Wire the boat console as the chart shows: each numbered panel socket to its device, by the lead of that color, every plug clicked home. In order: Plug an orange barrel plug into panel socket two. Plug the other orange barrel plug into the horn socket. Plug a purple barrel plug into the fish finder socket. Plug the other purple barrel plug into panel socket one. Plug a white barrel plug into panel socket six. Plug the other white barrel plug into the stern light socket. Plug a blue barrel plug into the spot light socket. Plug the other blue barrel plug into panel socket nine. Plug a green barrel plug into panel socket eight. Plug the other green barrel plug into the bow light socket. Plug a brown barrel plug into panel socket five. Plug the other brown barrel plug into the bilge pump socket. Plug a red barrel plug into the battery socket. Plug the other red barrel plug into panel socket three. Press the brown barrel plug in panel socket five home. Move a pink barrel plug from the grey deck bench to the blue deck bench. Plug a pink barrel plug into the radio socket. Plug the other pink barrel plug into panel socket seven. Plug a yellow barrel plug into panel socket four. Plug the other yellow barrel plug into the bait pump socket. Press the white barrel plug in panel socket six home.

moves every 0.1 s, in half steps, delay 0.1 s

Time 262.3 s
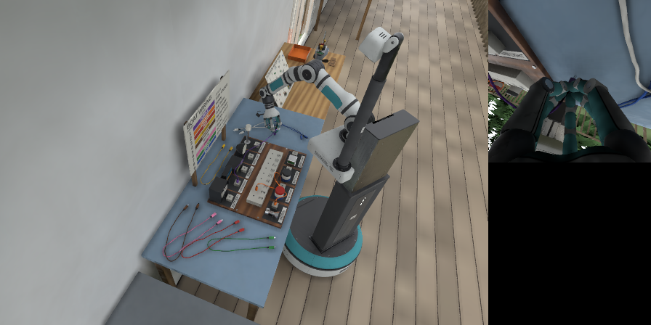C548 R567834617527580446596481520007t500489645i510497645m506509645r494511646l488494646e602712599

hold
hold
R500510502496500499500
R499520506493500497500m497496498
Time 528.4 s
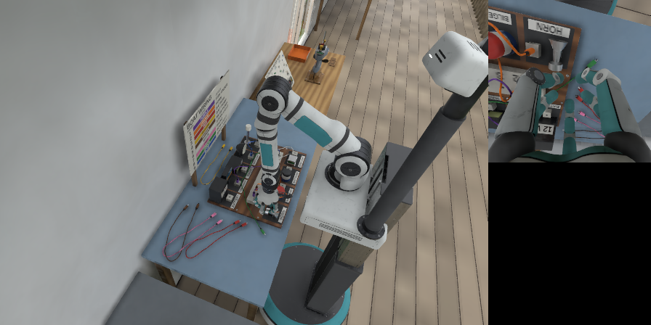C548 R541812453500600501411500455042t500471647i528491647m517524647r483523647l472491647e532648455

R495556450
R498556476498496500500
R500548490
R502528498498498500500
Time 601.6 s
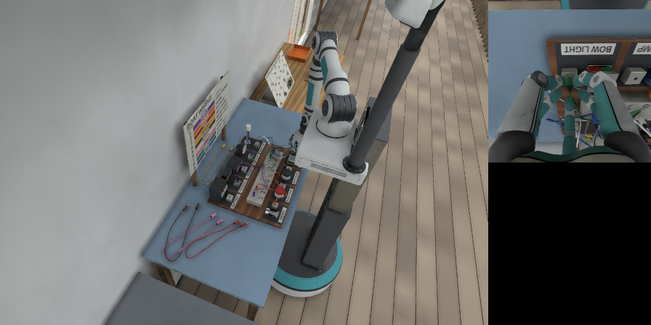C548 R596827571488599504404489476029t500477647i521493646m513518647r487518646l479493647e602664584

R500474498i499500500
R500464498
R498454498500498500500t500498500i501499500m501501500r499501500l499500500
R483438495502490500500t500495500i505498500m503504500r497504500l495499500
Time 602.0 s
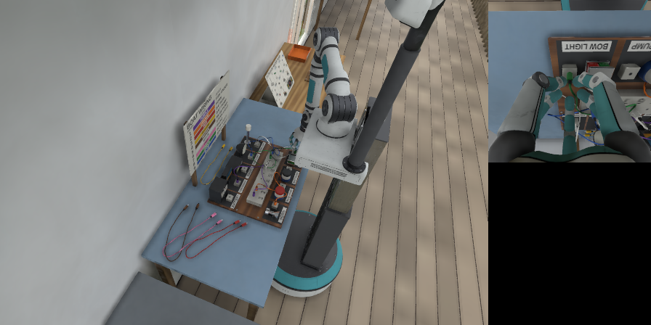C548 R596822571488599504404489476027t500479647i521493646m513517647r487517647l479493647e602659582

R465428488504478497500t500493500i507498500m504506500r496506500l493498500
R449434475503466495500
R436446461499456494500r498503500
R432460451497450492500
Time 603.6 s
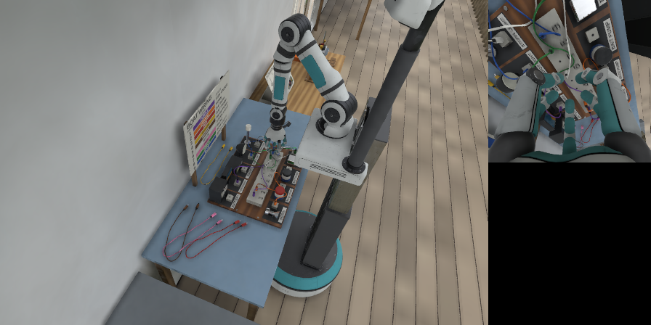C548 R555796541502600497475498403041t500471647i528491646m517523647r483523647l472491647e557631541

hold
hold
hold
hold
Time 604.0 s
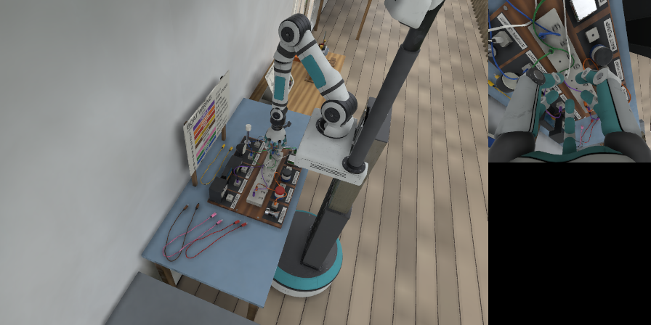C548 R556796541502600497476498403041t500471647i528491646m517523647r483523647l472491647e557631541

R504500501
R505500503
hold
hold
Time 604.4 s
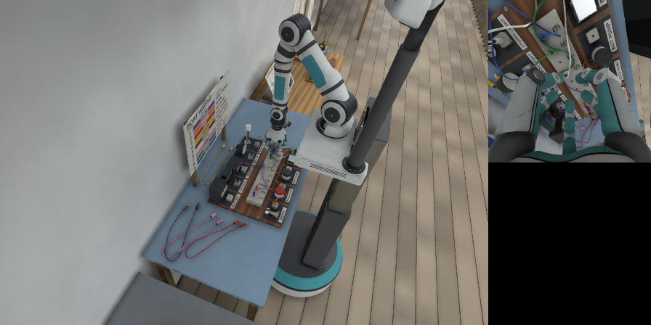C548 R556796541502600497475498403041t500471647i528491646m517523647r483523647l472491647e557632541

R502498500
hold
R487496486500488498500
R463494464499466496500
R444494447501452496500
R440494440501448496500
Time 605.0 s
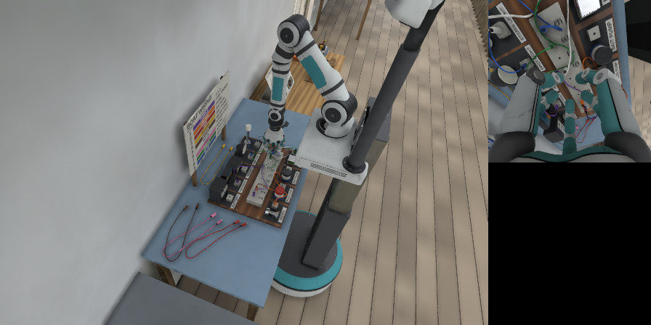C548 R550795536504600498492498400041t500471647i528491646m517523647r483523646l472491647e552631532

R444496437501448496500
R443496435499450496500
R445496431499450496500
R442496427500448498500
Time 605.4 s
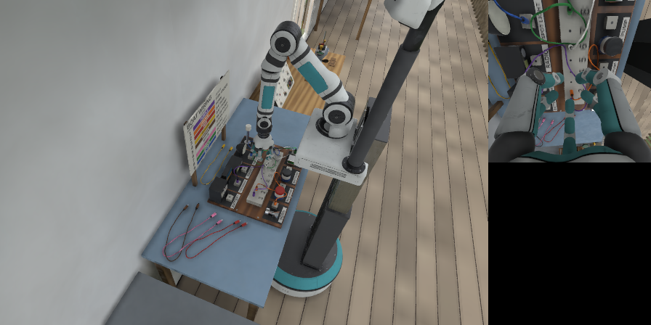C548 R536794522508600501531498405041t500471647i528491646m517523647r483523647l472491647e545631515

R437496422500448498500
R432496417497448496500
R427496414498450498500
R423496412498450498500
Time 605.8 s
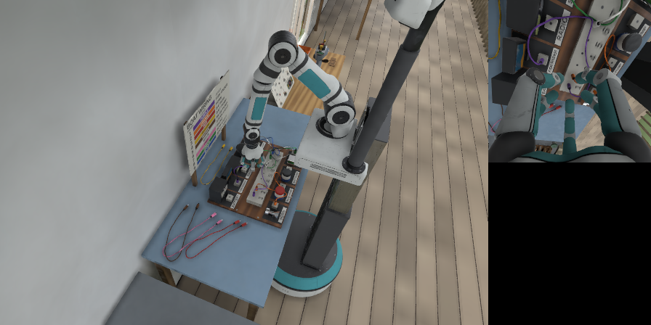C548 R524793507510599505562497422041t500471647i528491646m517523647r483523646l472491647e542632503

R417496414496452499500
R410496417494458501500
R405500424494464503500
R398502433494468503500
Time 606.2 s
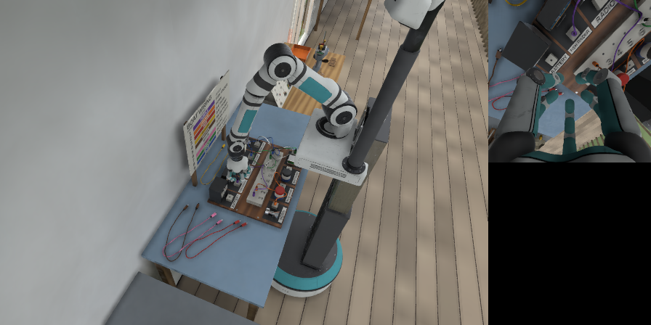C548 R505793487509599506586495449041t500471647i528491646m517523647r483523647l472491647e538636489

R396512442495472505500
R395526448495476505500
R396540454495480505500
R400554463493482505500
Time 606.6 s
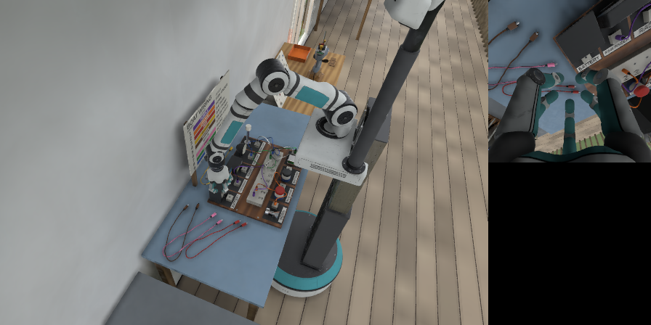C548 R481796473506600504595496469041t500471647i528491646m517523647r483523646l472491647e532648482

R410566486493488505500
R424574516
R440576537497504507500
R459572542497508507500
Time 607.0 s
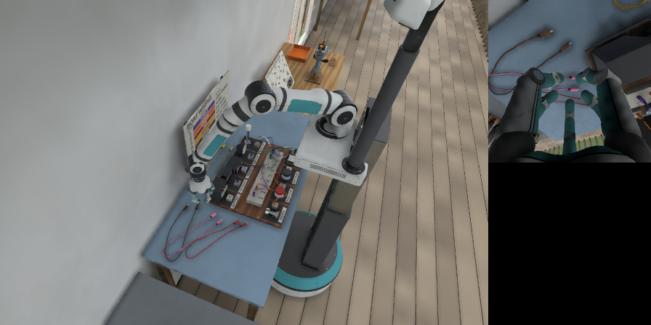C548 R461811469504600501598497479041t500471647i528491646m517523647r483523647l472491647e523670482

R476562533499508506500
R486554523
R494538513
R499516508
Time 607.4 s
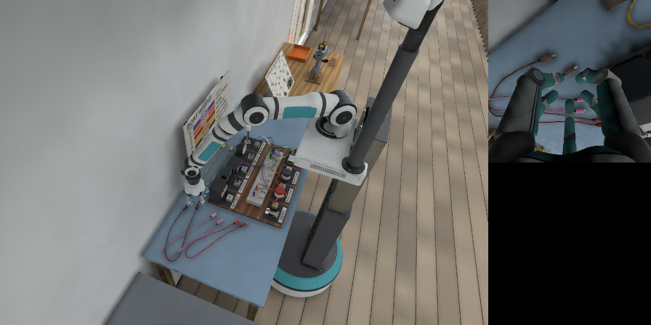C548 R453826476501600500597499474041t500471647i528491646m517523647r483523646l472491647e520688486

hold
hold
hold
hold
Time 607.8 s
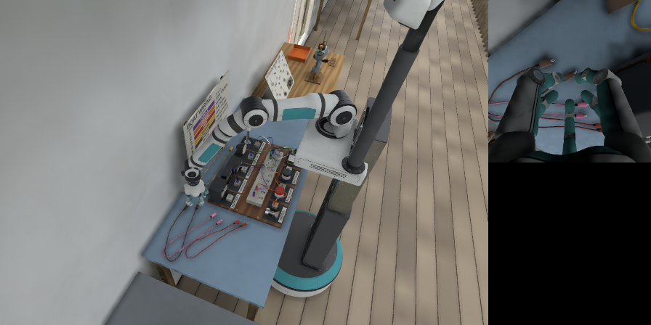C548 R453827476500600500597500474041t500471647i528491646m517523647r483523647l472491647e520688486

R504520499
R504542497
R506552497
R504548497
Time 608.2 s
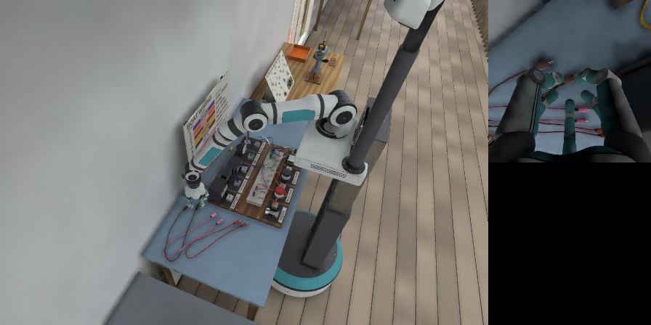C548 R453835476501600500597500474041t500471647i528491646m517523647r483523646l472491647e520696486

R504538499
R502524502t500503500i499500500m499498500r501499500l502500500
R502514502t500506500i496501500m497496500r503496500l505501500
R504508501m497496500
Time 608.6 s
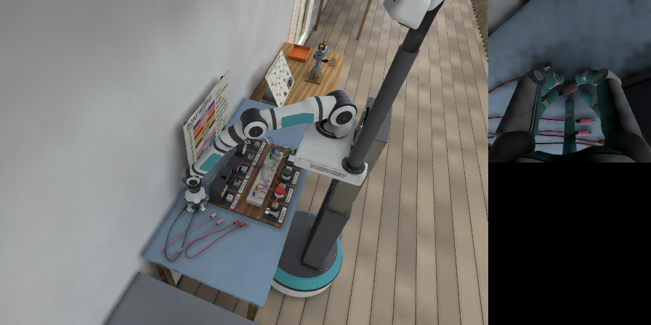C548 R453842476501600500597500474037t500474647i526491646m516522647r484522647l474491647e521703486

R502502500500498502500t500506500i496501500m497496500r503496500l505502500
Rt500506500i495502500m497496500r503496500l505502500
Rt500506500m497496500r503496500l505502500
Rt500506500i495502500m497496500r503496500l505502500
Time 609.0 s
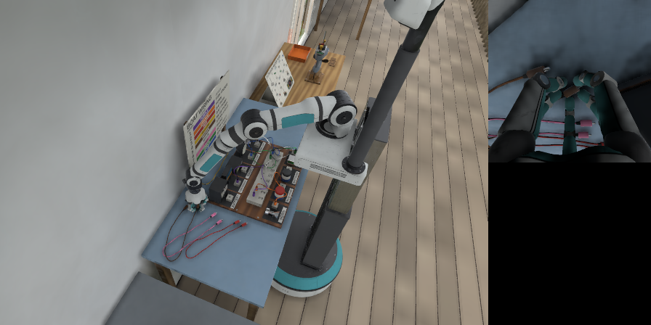C548 R453842475500600500597501475026t500481647i522493647m513518647r487518647l479493647e521704486

Rt500506500i495502500m497495500r503496500l505502500
Rt500506500i499500500m500500499r500499500l506502500
Rm500500499r500500499l506503499
Rl507503499
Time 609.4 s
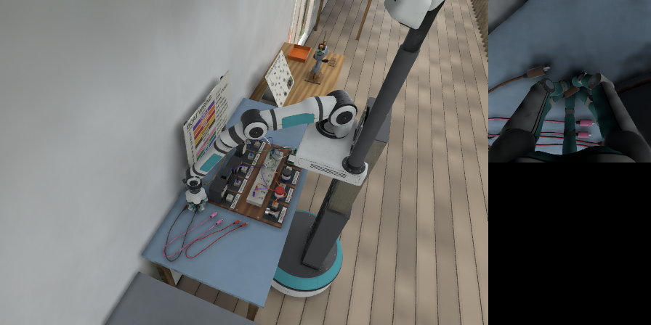C548 R453842475500600500597500475019t500488647i521493648m512517647r488517648l483494648e521703486

R505502503t500501499i496502498m499498499r502497498l504501498
Rt500506497i489504495m494492496r506491496l510503495
R507498505t500510494i483506491m490486492r510485492l516505490
R505494503t500512492i479507488m489484489r511483489l519507487
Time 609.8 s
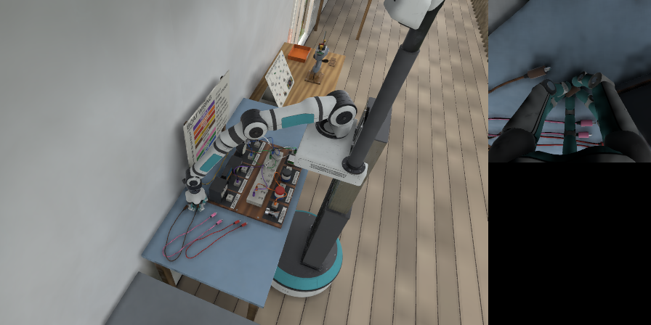C548 R453842475500600500597501475015t500491646i520492647m511515646r489516647l485495647e521703486

Rt500511493i480508488m491486491l519507488
Rm493487491
Rm494486492r510483489
hold
hold
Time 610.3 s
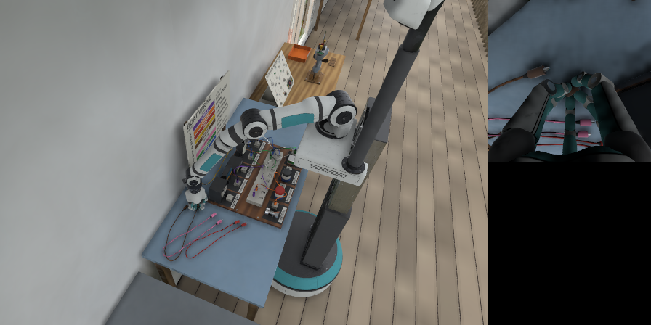C548 R453842476500600501597500475013t500492645i520492647m508514645r490516646l486495647e521703486

hold
R504496501i480509488m495486492r509483489
hold
R502496500
Rm496486493r509482489l518507489
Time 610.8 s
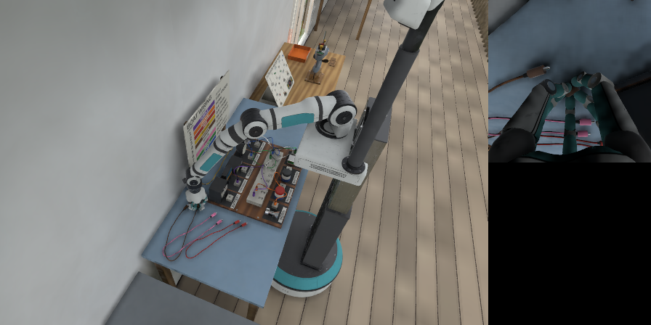C548 R453842476500600501597500475013t500492645i520492647m508514645r490516646l486495647e521702486

hold
hold
R502474502t500511493i478510486m495484491r510480487l520508487
R502450500t500512493i477510486m495483491
R499428494
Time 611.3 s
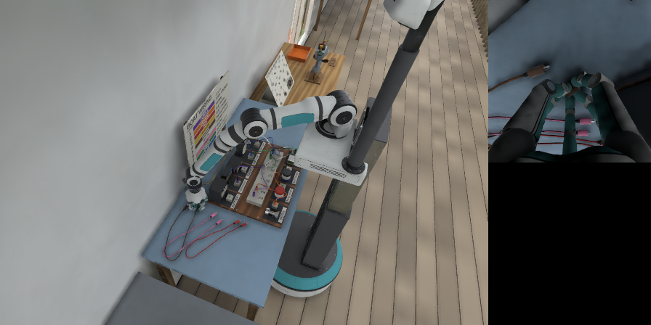C548 R453840476500600501597500475013t500492645i520492647m508514645r490516646l486495647e521700486

R499418484m496483491
R493410471
R490410459
R487412454
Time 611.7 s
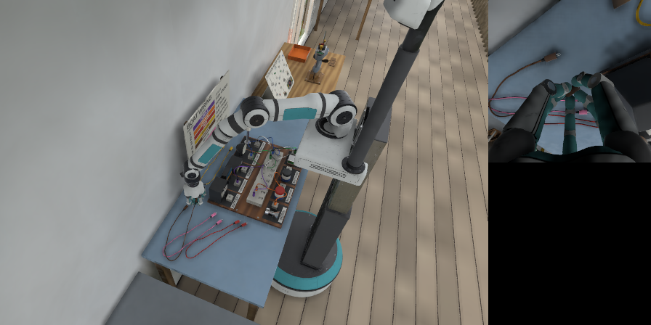C548 R452820471499600500597501475012t500492645i519492647m509514645r490515646l486495647e521681482

R487412452
R487412452r510479486l520508486
R487410454
R487412452
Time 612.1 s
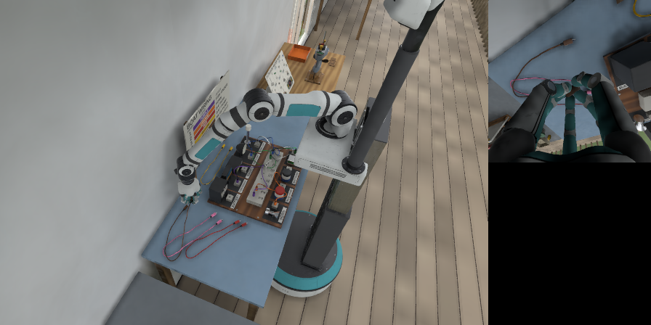C548 R449804461499600501597501475012t500492645i519492647m509514645r490515646l486495647e523673479

R487414450t499512492m497483491
R488416447
R486414448
R486412448498500500500
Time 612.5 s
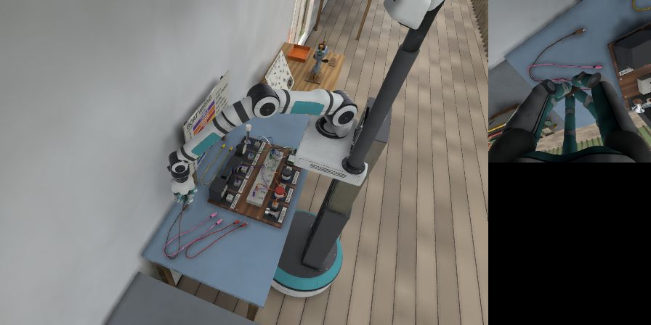C548 R445783448500600501597501475012t500492645i519492647m509514645r490515646l486495646e528663473

R489412451
R489412453499500504500t499512493i478512486m498483491r509478486l520507487
R490410457497500507500
R490408459496500509500
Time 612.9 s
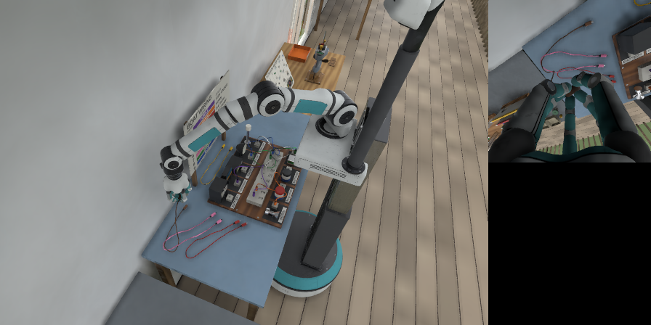C548 R442766438498600500597502475012t500492645i519492647m509514645r490515646l486495646e530659471

R490408459496500513500
R493408461494500513500
R493406463494500513500
R494406467494500513500
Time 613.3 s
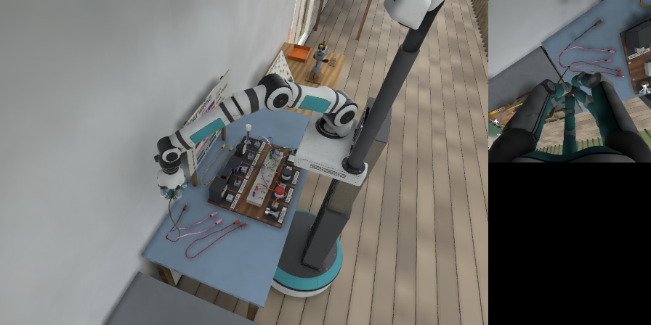C548 R439744428488599496596510475012t500492646i520492647m509514645r490515646l486495646e537648468

R495404470494500513500t499512492i477512485m499482492
R496402476493500516500
R496400480493500516500
R497398484495500515500
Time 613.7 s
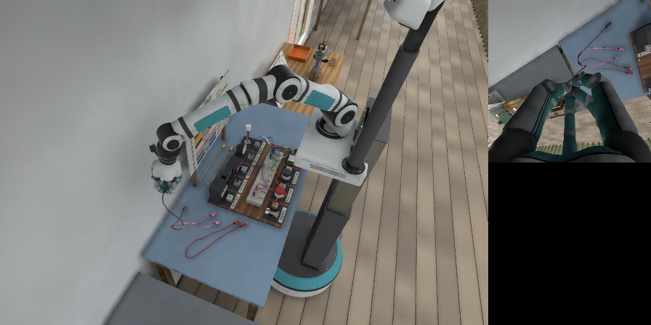C548 R437725422479597492595518474012t500492645i520492647m509513646r490515646l486495646e541641469

R497398486494500513500
R500398490492500514500
R503398493492500514500
R506398497494500513500
